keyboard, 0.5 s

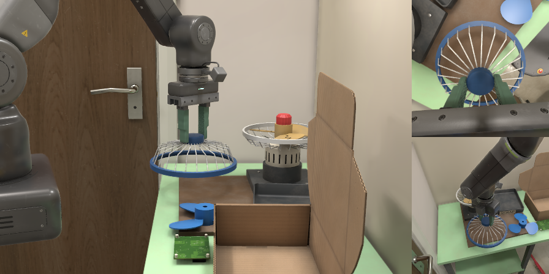R -27 280 1216, 0 100 0, -73 -1 -68, 44. Camera 416, 0 23 97, 100 0 0

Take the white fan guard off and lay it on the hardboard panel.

> a1 f50 e12 x10
